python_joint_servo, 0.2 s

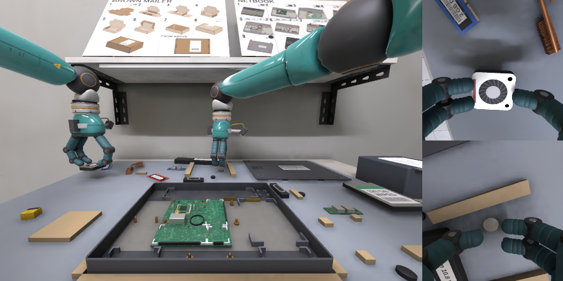R joints 115 26 -86 43 99 -83 -123, 648 -34 829, 0 1 -100, -97 26 0, 18, tips 0 -18 129, 12 17 130, -12 16 130. L joints 115 74 -99 80 -74 75 -72, 585 343 848, 0 0 -100, -17 -99 0, 39, tips 0 29 130, 12 -27 131, -12 -27 131. Torso joints 391. Base. Head 0 8. Camera 189 0 977, 99 0 -14, 0 -100 0
right.servo_j([2.012, 0.447, -1.497, 0.752, 1.733, -1.450, -2.153])
right.gripper.move(0.018)
right.move_thumb(0.000, -0.018, 0.129)
right.move_index(0.012, 0.017, 0.130)
right.move_middle(-0.012, 0.016, 0.130)
left.servo_j([2.012, 1.290, -1.723, 1.397, -1.293, 1.301, -1.259])
left.gripper.move(0.039)
left.move_thumb(0.000, 0.029, 0.130)
left.move_index(0.012, -0.027, 0.131)
left.move_middle(-0.012, -0.027, 0.131)
torso.move(0.391)
base.move(0.000, 0.000, 0.000)
head.move(-0.002, 0.138)

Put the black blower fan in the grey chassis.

right.move_middle(-0.012, 0.017, 0.130)
left.servo_j([2.028, 1.311, -1.704, 1.590, -1.338, 1.291, -1.321])
left.gripper.move(0.024)
left.move_thumb(0.000, 0.024, 0.128)
left.move_index(0.012, -0.024, 0.130)
left.move_middle(-0.012, -0.024, 0.130)
